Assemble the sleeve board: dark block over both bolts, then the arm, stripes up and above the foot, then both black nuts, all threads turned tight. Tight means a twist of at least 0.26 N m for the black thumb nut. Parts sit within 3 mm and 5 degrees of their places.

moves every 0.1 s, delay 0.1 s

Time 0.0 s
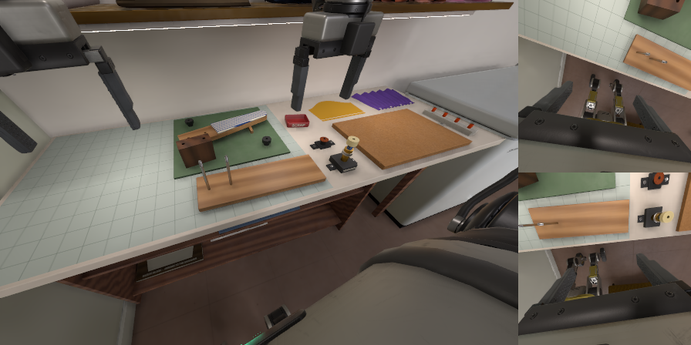C547 R533536335500600500590500543110e596488300 L443532300500600500590500543110e401484242

hold
B501500504
B503500513
B506500527
B509500540
R498500501 L498500500 B512501552
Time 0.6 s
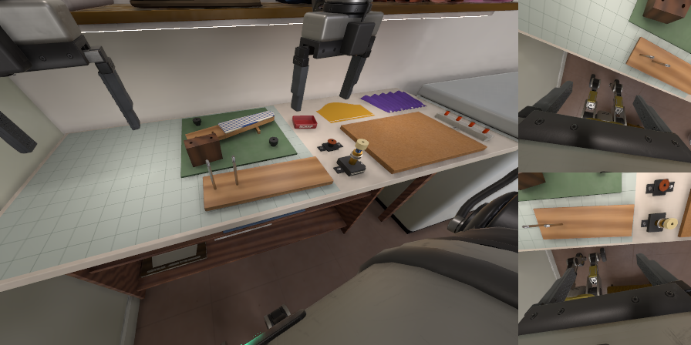C547 R533536335500600500590500543110e598488298 L443532300500600500590500543110e402484244

B514501562
B516501569
B517501574
B517501576
R499500500 B517501576
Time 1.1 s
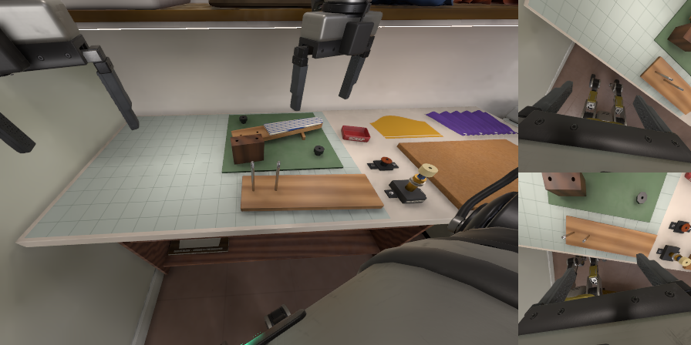C547 R533536335500600500590500543110e598487297 L443532300500600500590500543110e402484244

L500500499 B516501573
B515501568
B513501560
R501500499 B511501550
B509500538
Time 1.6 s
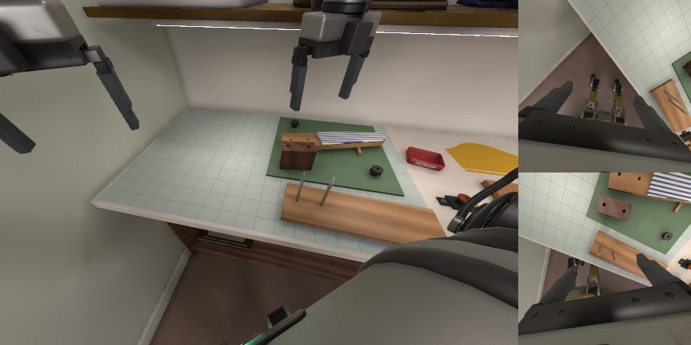C547 R533536335500600500590500543110e596487300 L443532300500600500590500543110e401484242

L501500500 B506500525
R502500500 B503500512
hold
L501500500
hold
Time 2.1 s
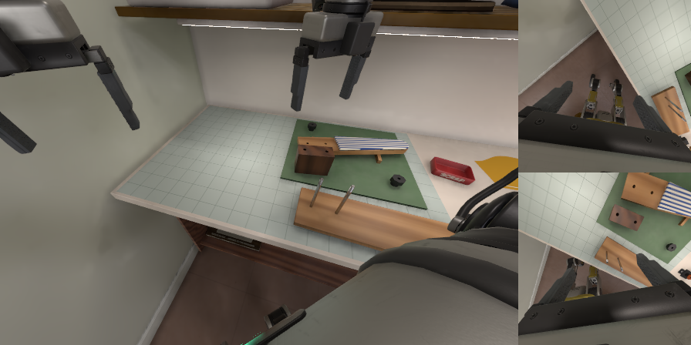C547 R533536335500600500590500543110e596488300 L443532300500600500590500543110e401484242

R500500500
hold
hold
R502504504500502500475
R504509507501507500500
R506516511501518500500
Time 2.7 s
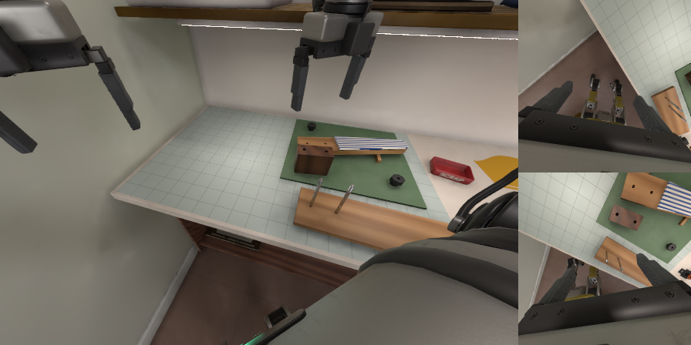C547 R534538336500600501592500539085e596488300 L443532300500600500590500543110e401484242

R507521512502529500500
R508524513503537500500
R508525513504542500500
R508526514504544501500
R508525514504544501500
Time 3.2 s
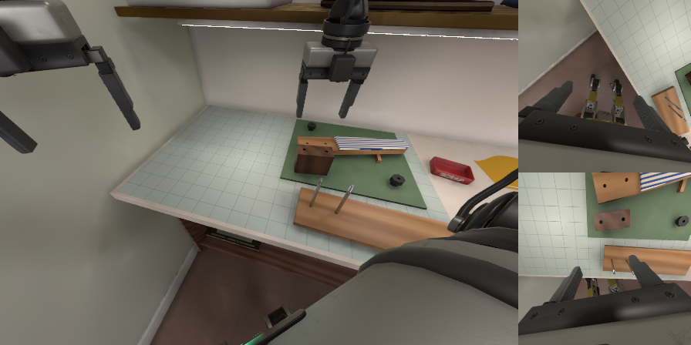C547 R538549342501600505598500481085e597490301 L443532300500600500590500543110e401484242

R509525514504543502500
R509525514505543502500e500504503
R508525515505544503500
R508525515505544504500
R509524515505543505500
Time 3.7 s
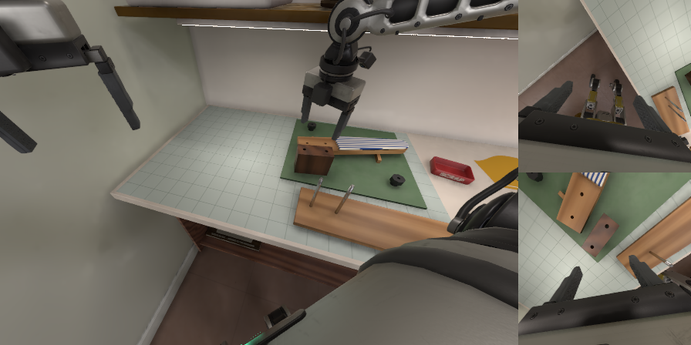C547 R542562350503599511554507416085e596490303 L443532300500600500590500543110e401484242

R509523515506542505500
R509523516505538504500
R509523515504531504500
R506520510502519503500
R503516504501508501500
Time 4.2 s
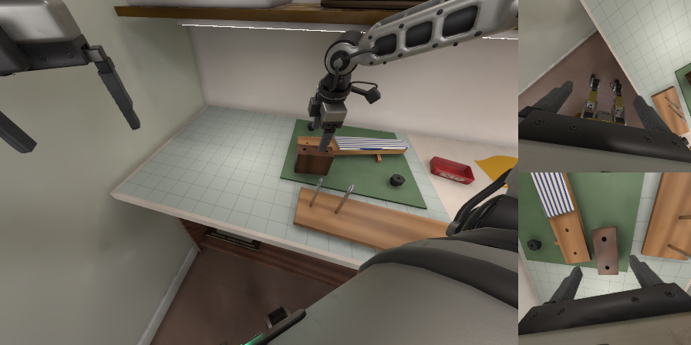C547 R547575358505599516490517402085e593492306 L443532300500600500590500543110e401484242

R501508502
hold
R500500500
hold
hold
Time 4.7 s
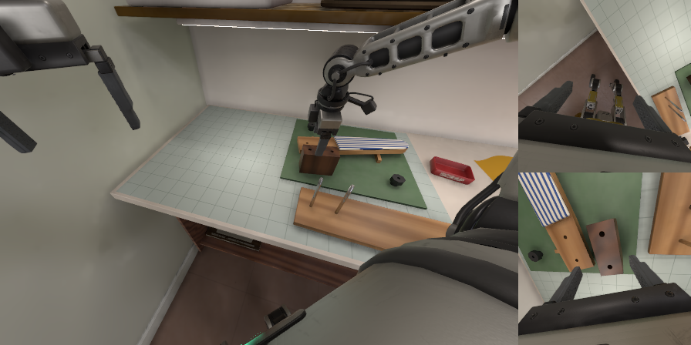C547 R547578359505598517486517402085e593492307 L443532300500600500590500543110e401484242

hold
R507500500502500500500
R516499501505499499500
R527499502509499497500
R532499502511499496500
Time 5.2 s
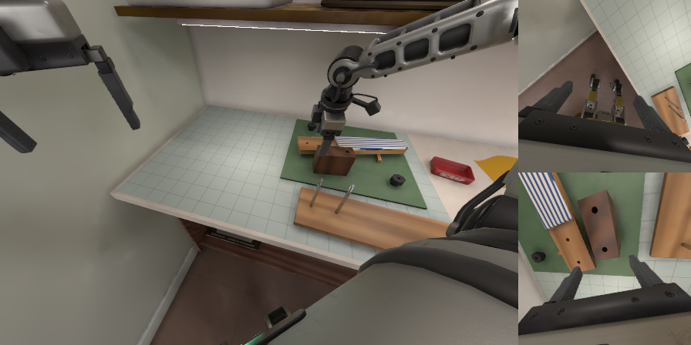C547 R554578359507597524488524404085e598493303 L443532300500600500590500543110e401484242

R527500501509499497500
R518500500505499498500
R509500500
R503500500501500499500
R501500500
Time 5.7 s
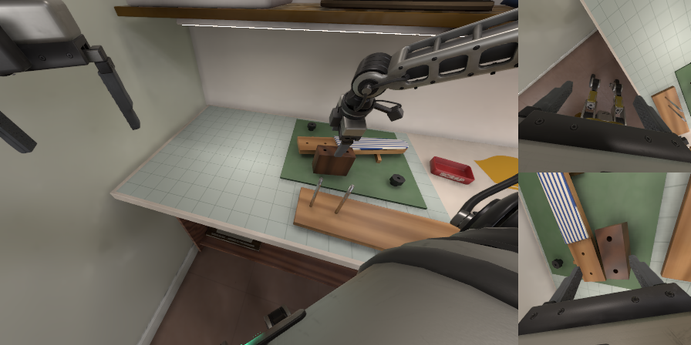C547 R562578359509594533490534406085e604495297 L443532300500600500590500543110e401484242

hold
hold
hold
R502505499496500501500
R504511498492500503500
R504519497485500505500
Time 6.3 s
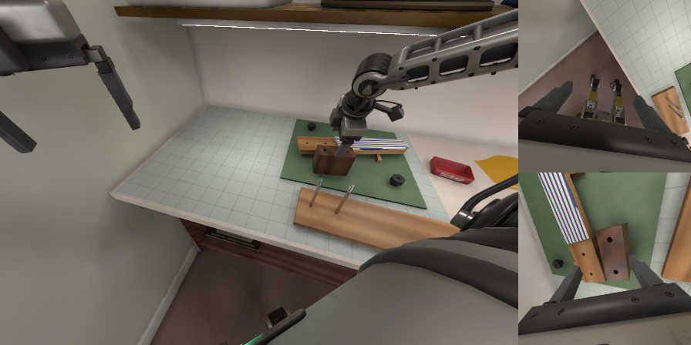C547 R563580359508596528489528405085e605497298 L443532300500600500590500543110e401484242

R501524495480500506500
R499526495481500505500
R499524496486500504500
R500519498493500502500
R500514500498500501500
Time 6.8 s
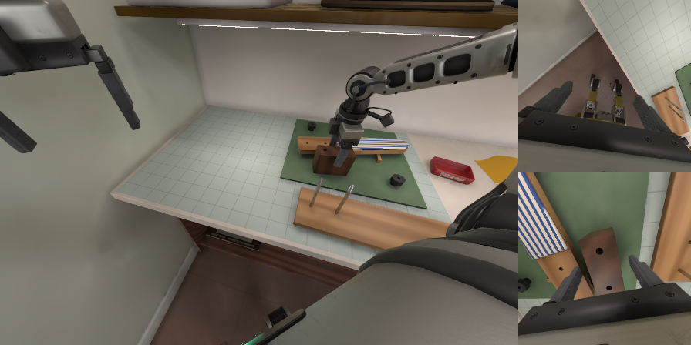C547 R563592357500600501488501401085e601503306 L443532300500600500590500543110e401484242

R499507500
hold
hold
hold
R501500500500500500460
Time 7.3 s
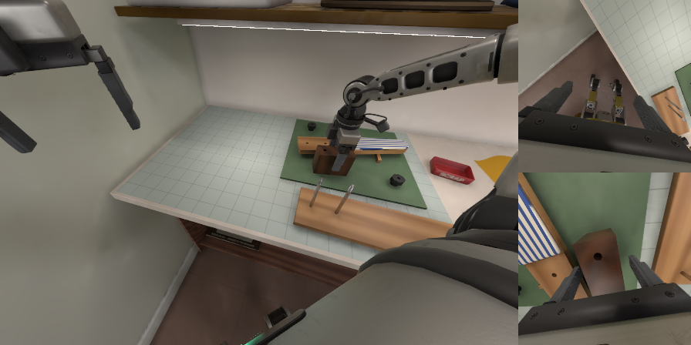C547 R563594357500600500488500401085e601504306 L443532300500600500590500543110e401484242

R501500500500500500460
R500500500500500500467
hold
R500499500
R500493500
R499485499
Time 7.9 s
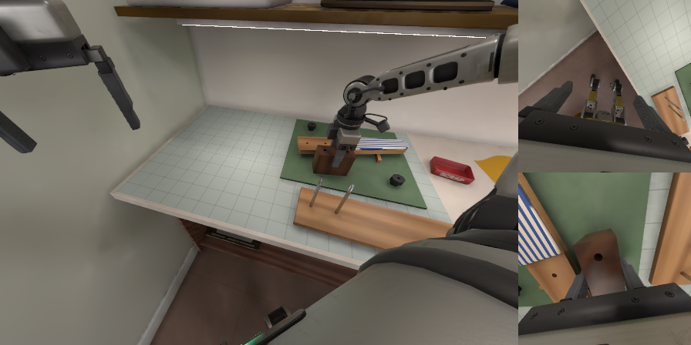C547 R563593357500600500488500401050e601504306 L443532300500600500590500543110e401484242

R496476492
R492469483500501500500
R488463473500503500500
R486460465499505500500
R484458460499506500500
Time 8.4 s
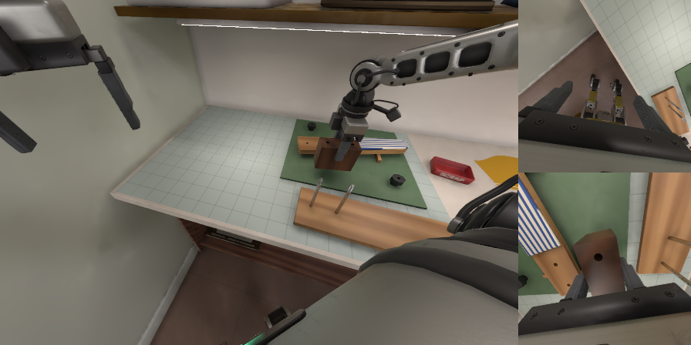C547 R559579348500600501485500401050e606498297 L443532300500600500590500543110e401484242

R484458458500507500500
R484459457500507500500
R485462458499507500500
R486469461499507499500
R487478465499506499500
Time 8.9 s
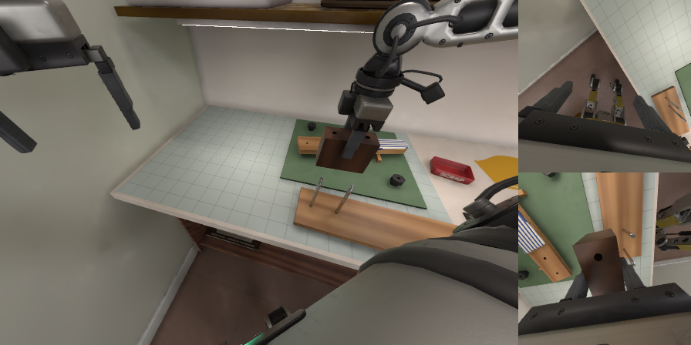C547 R551558326500600500473500404050e609490284 L443532300500600500590500543110e401484242

R490494472
R493508480500502501500
R496514489
R498512496
R499507499
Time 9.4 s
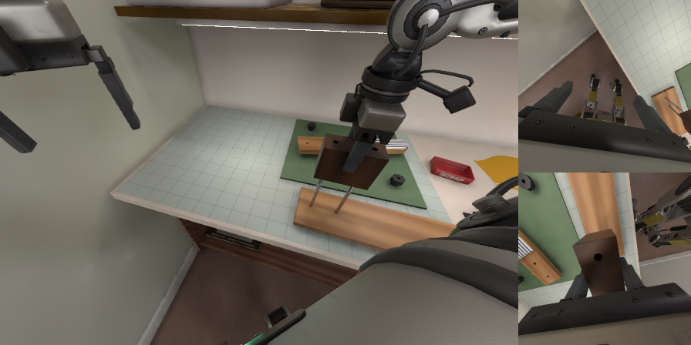C547 R547559315500600501468500405050e609489282 L443532300500600500590500543110e401484242

hold
hold
hold
R500500500
R500502500
R500504500500501500500
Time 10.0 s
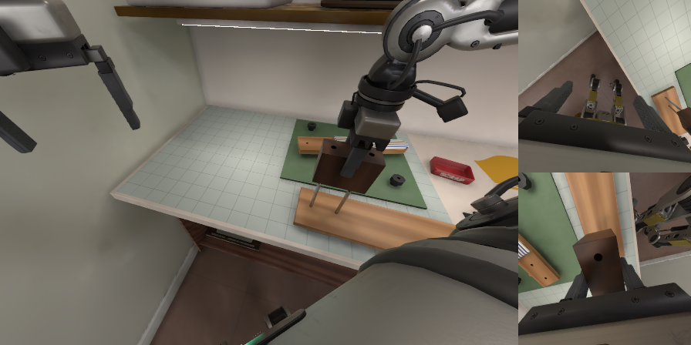C547 R547561315500600500468500405050e609489282 L443532300500600500590500543110e401484242

R500505500
R500505500
R500504500
R500504500
R500505499
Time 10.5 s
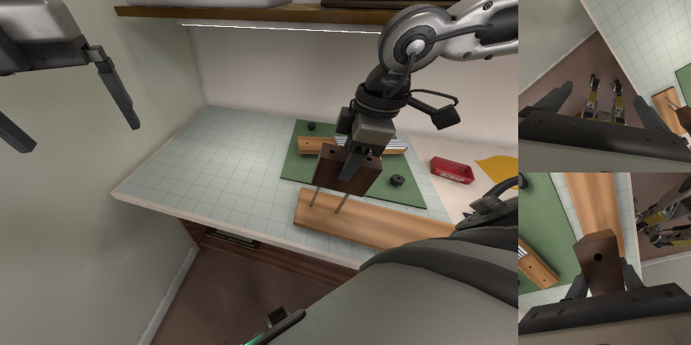C547 R547564315500600500468500405050e609490283 L443532300500600500590500543110e401484242

R500505499
R500505500
R500505500
R500505500
R500504500
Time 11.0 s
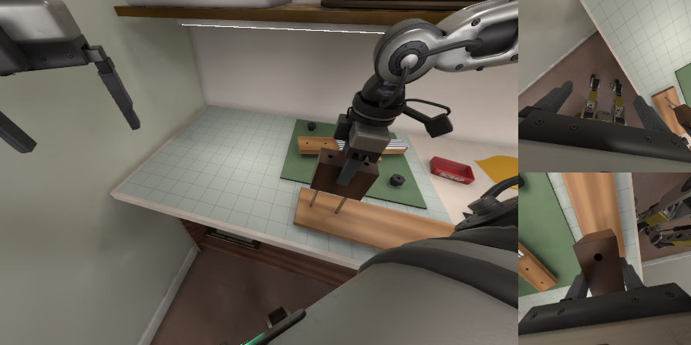C547 R547567315500600500468500405050e609491284 L443532300500600500590500543110e401484242

R500504500
R500504500
hold
hold
hold
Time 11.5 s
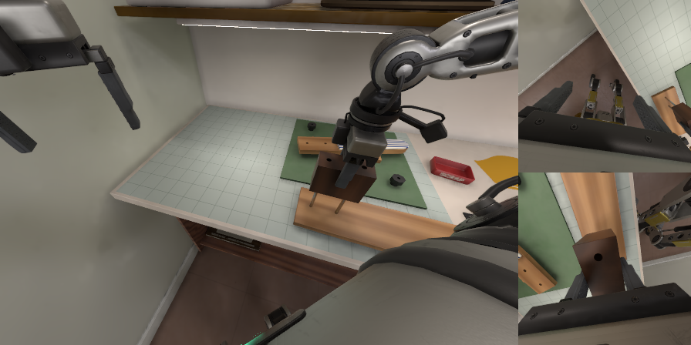C547 R547569315500600500468500405050e609491285 L443532300500600500590500543110e401484242

R500504500
R500511500
R500520500
R500527500
R500531500
R500531499
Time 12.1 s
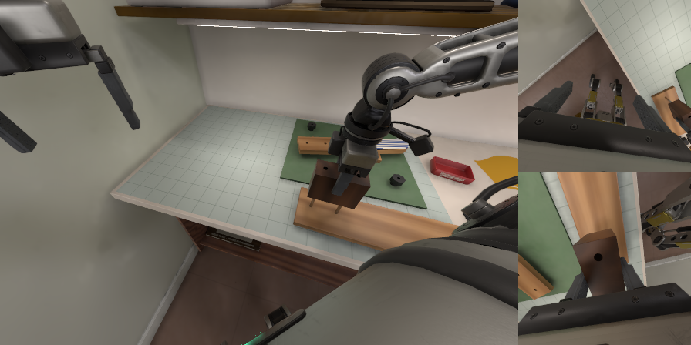C547 R547578315500600500468500405050e608495291 L443532300500600500590500543110e401484242

R500528499
R500523500
R500515500e496504509
R499509500
hold
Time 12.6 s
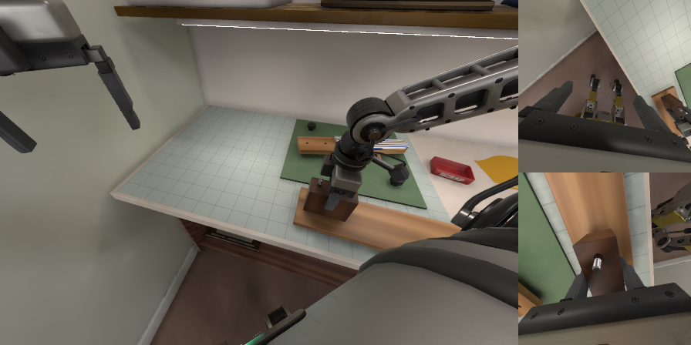C547 R547592315500600500468500405050e606499297 L443532300500600500590500543110e401484242

R500501500
hold
R500500500
R500501500500500500540
R500501500500500500540
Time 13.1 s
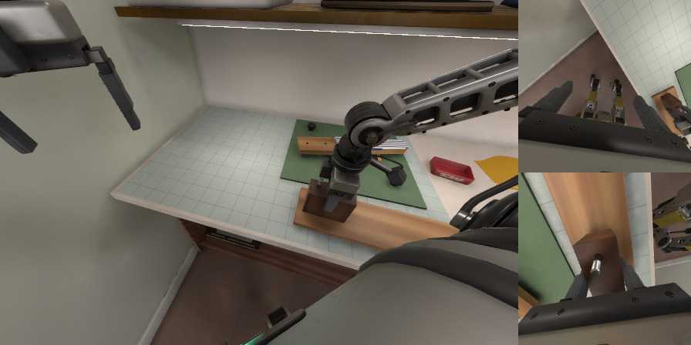C547 R547592315500600500468500405072e606499298 L443532300500600500590500543110e401484242

R500500500500500500538
hold
hold
hold
hold
hold
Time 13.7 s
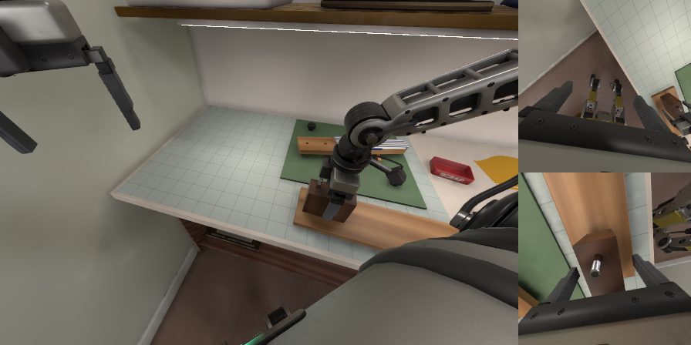C547 R547592315500600500468500405110e606499298 L443532300500600500590500543110e401484242

R500499500
R500493500
R500485500
R500474500
R501467500
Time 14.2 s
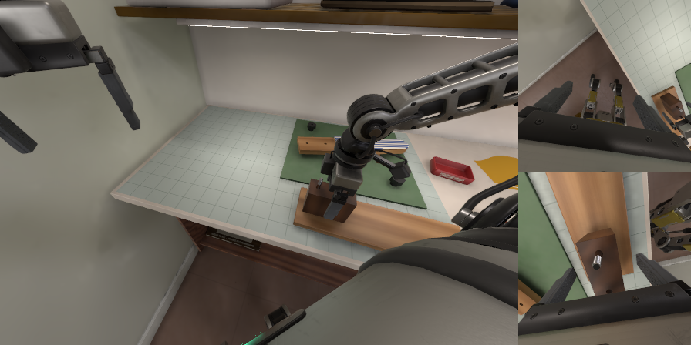C547 R547586315500600500468500405110e607496294 L443532300500600500590500543110e401484242

R506468502
R513473504500499500500
R526476509500496500500e511492468
R537476514500493500500e511492462
R544474518500490500500e509494463
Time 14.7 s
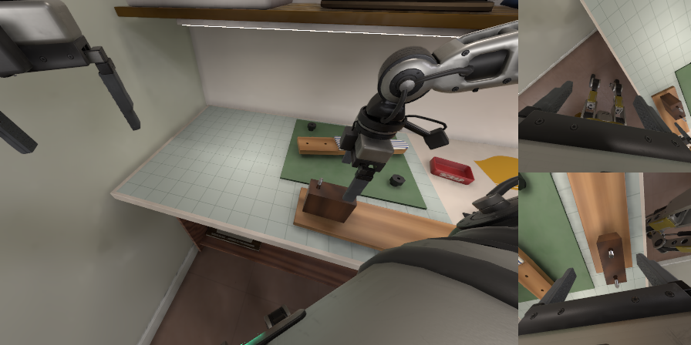C547 R557571319499600500473500404110e612492278 L443532300500600500590500543110e401484242

R545472521500489499500
R539474520500490499500
R530478518500492499500
R519488514500495499500
R510498509
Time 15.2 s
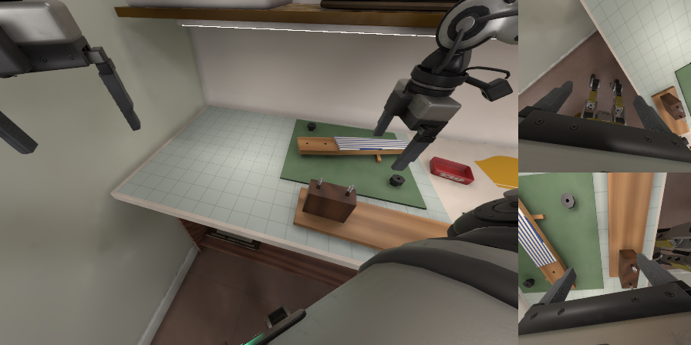C547 R575559328500600500488500401110e615491269 L443532300500600500590500543110e401484242

R504502504
hold
hold
R500501500
R500504500e499504500 L500504500e500504500
R500511500e499511500 L500511500e500511500
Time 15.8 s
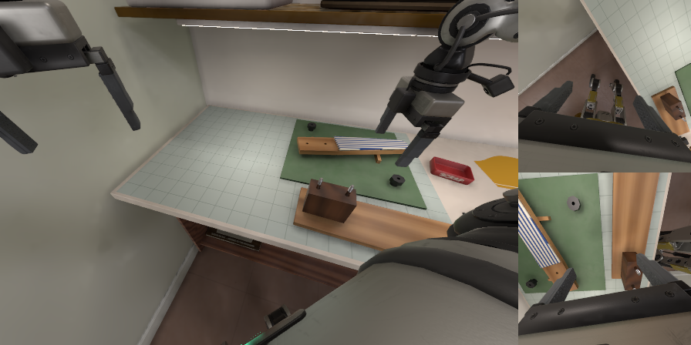C546 R576560329500600500488500401110e615491269 L443532300500600500590500543110e401483242

R500518500e500518500 L500518500e500519500
R500524500e500522501 L500524500e499522500
R500527500e500522502 L500527500e499524501
R500524500e500521501 L500524500e499522500
R500520500e500521500 L500520500e500521500
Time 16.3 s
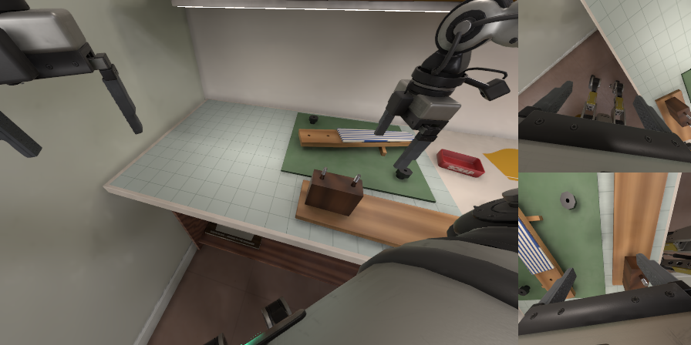C547 R576561329500600500488500401110e615492270 L443534301500600500590500543110e400484242

R500520500e500521500 L500520500e500521500
R500521500e500521500 L500521500e500521500
R500520500e500521500 L500521500e500520500
R500520500e500520500 L500520500e500520500
R500518500e500520500 L500518500e500519500
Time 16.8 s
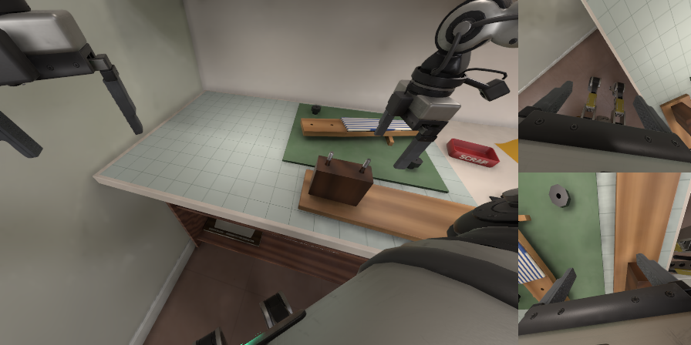C547 R576561329500600500488500401110e615491270 L443534301500600500590500543110e400483243

R500514500e499518499 L500514500e502517499
Re499511499 Le502511499
R500501500
hold
hold
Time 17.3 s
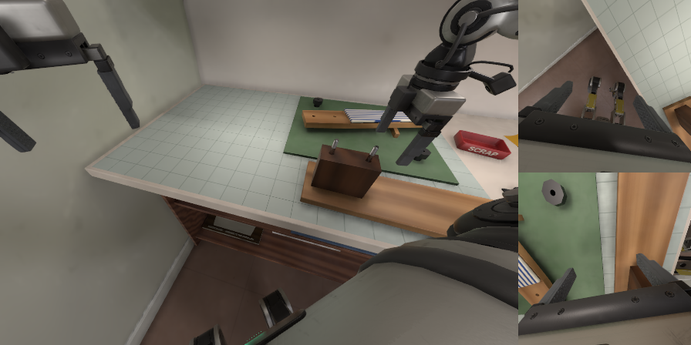C547 R576559329500600500488500401110e615491269 L443532301500600500590500543110e401484242

hold
R501496502
R502492506
R504497516
R507506528500499500500
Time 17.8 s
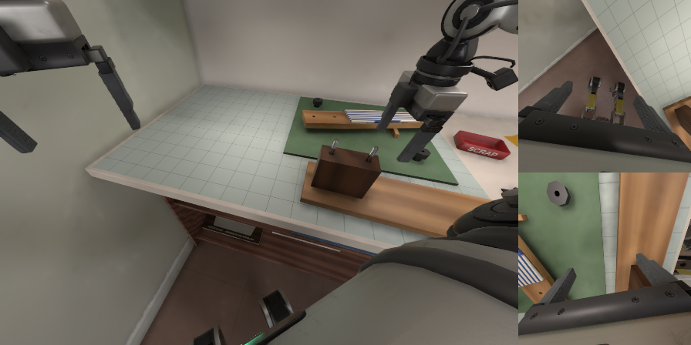C546 R578558334500600500488500401110e615492272 L443532301500600500590500543110e401484242

R510510541500497500500
R513509550500497500500
R513505550500498500500
R513501547500498500500e488510534
R512498546501498500500e480497532
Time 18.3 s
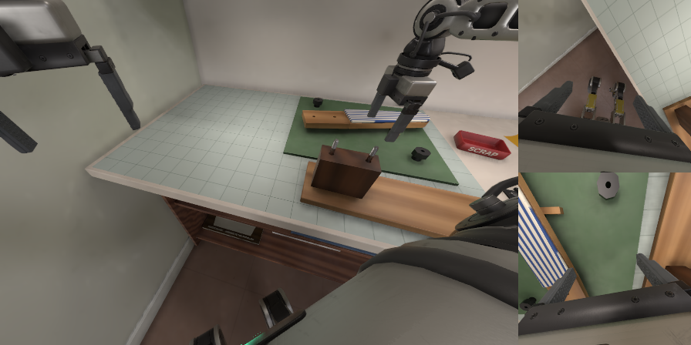C547 R584561359500600499493499400110e612501290 L443532301500600500590500543110e401484242

R512496547501497500500e470485533
R512495548e464484535
R509496545501498499500e466494534
R507500537
R504506523
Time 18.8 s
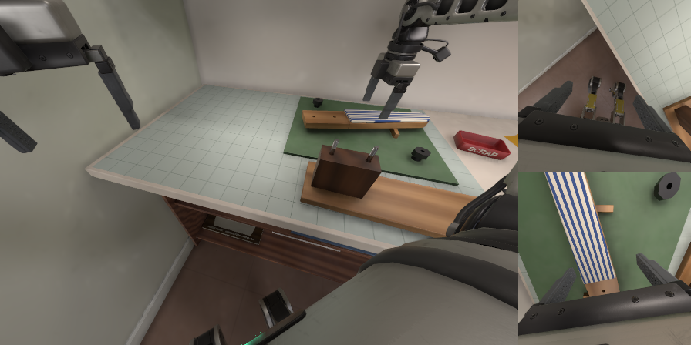C547 R590560380500600499495499400110e596498308 L443532301500600500590500543110e401484242

R501509511
R500507504
hold
hold
hold
R500505500
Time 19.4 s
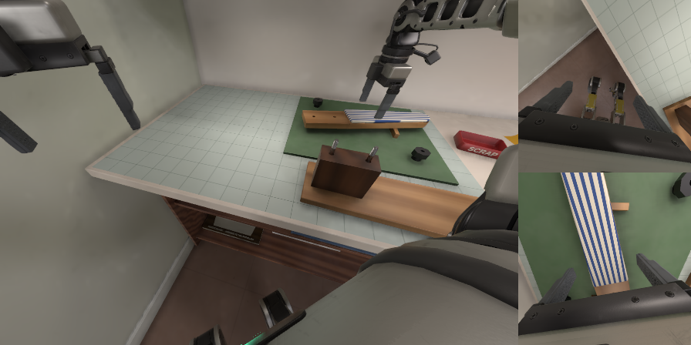C547 R590562382500600500496500400110e594499311 L443532301500600500590500543110e401484242

R500511500
R500519500
R500523500
R500523500
R500520500
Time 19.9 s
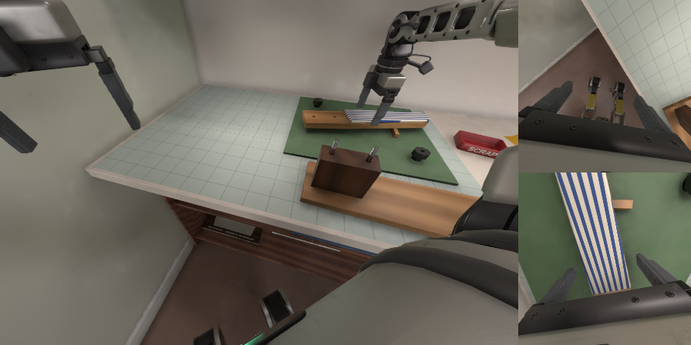C547 R590571382500600500495500400110e594502312 L443532301500600500590500543110e401484242

R500515500
R500511500
R500506500
hold
hold
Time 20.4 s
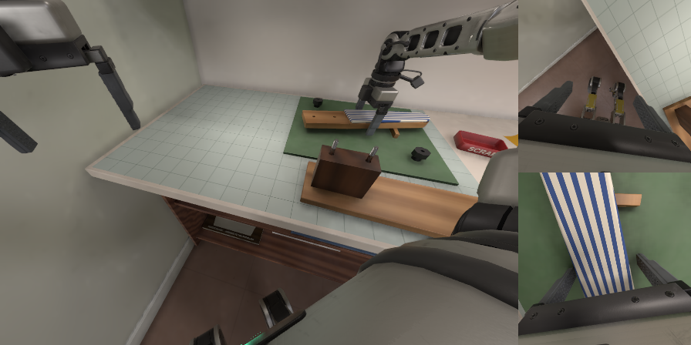C547 R590577382500600500496500400110e594504312 L443532301500600500590500543110e401484242

hold
hold
R500500500500500500460
R500500500500500500460
R500500500500500500460
R500500500500500500487
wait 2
R500496500
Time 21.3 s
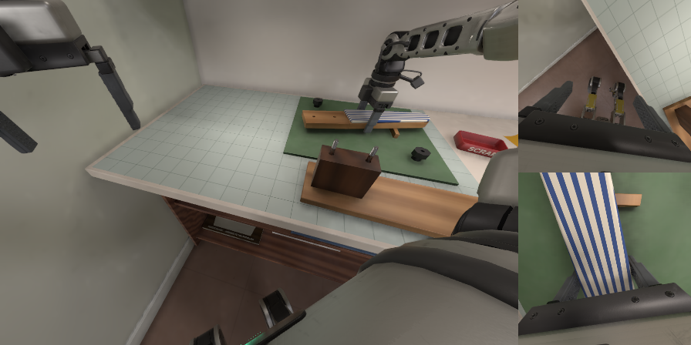C547 R590577382500600500496500400077e594504312 L443532301500600500590500543110e401484242

R500489500
R499480493
R498475481
R497474469500501501500e527492470
R496477462500502501500e532499465
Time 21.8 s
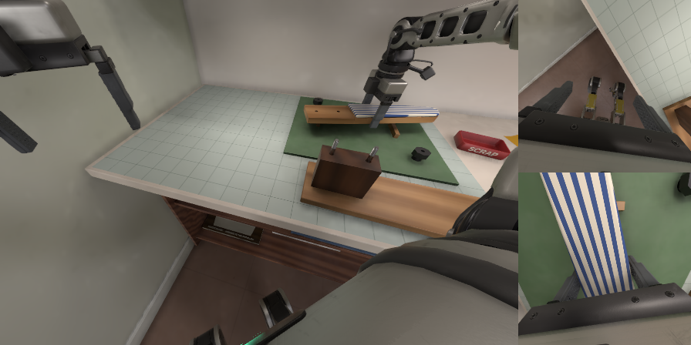C547 R590567375500600500495500400077e601500304 L443532301500600500590500543110e401484242

R495480459500503500500e530503465
R494482458500504500500e522494465
R495483456499506500500e515486465
R495481454499508500500e511482462
R494479449499509500500e507478456
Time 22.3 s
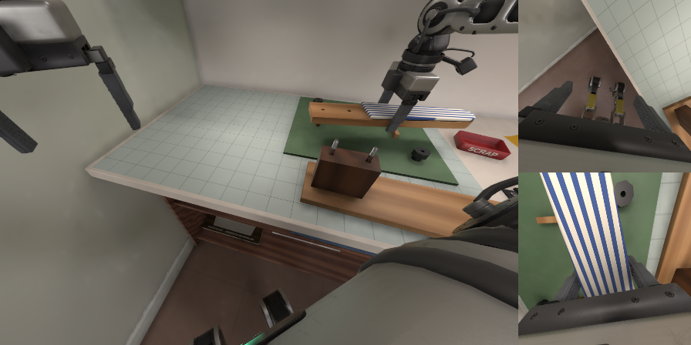C547 R587558352500600501486501401077e612496285 L443532301500600500590500543110e401484242

R493477443499510500500
R493475441499510500500
R493474442499510500500
R492473443499508500500e502495449
R491473445499505500500e507510455
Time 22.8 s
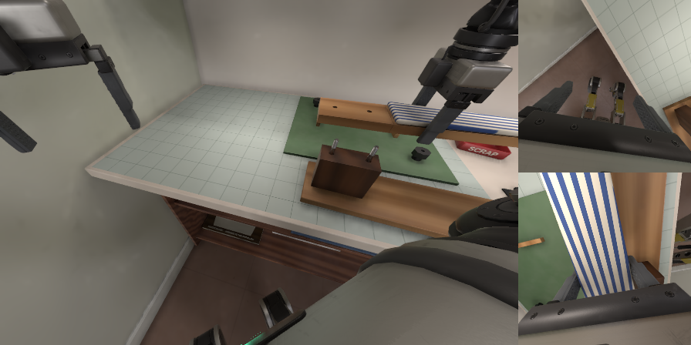C547 R582544320500600501469501405077e613487257 L443532301500600500590500543110e401484242

R491478453e509518466
R493486462e506517475
R494501474e506517485
R496514484e507518494
R498518493499500500500e506513499
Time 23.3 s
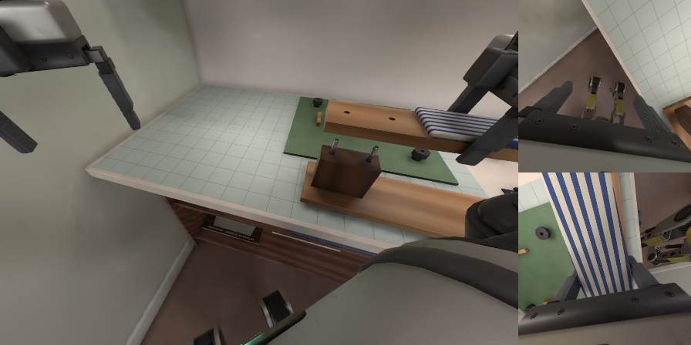C547 R579543305500600500468500405077e618497245 L443532301500600500590500543110e401484242

R500514498
R500507499
hold
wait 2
R499500500
R499502501
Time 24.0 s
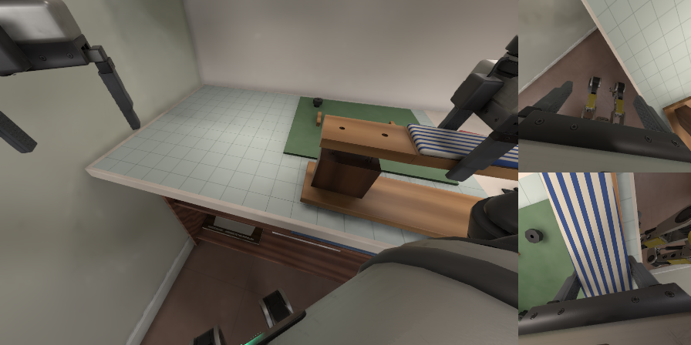C547 R579547304500600500468500405077e618499244 L443532301500600500590500543110e401484242

R499503501
R500504500
R500504500
R500504500
R500504500
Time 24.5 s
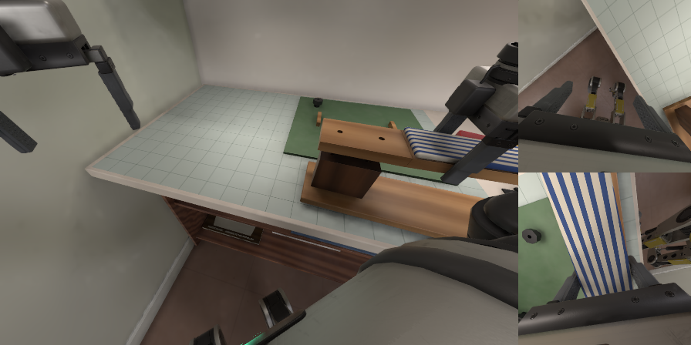C547 R579549305500600500468500405077e618499245 L443532301500600500590500543110e401484242

R500504499
R500504500
R500504500
R500504500
R500504500
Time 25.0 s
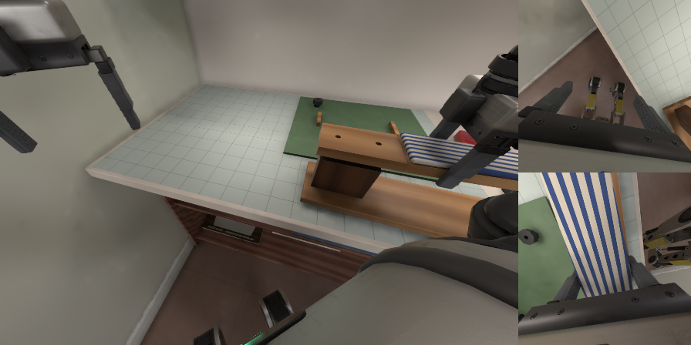C547 R579552304500600500468500405077e619499245 L443532301500600500590500543110e401484242

R500504500
R499504500
R500503500
R500501500
hold
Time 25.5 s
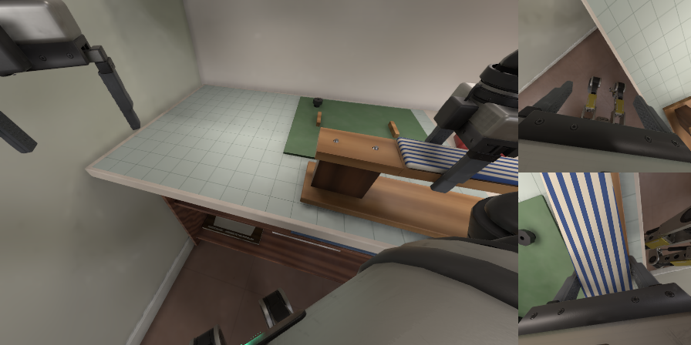C547 R579555305500600500468500405077e619500245 L443532301500600500590500543110e401484242

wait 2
R500500500
R500502500
R500504500
R500504500
R500503501
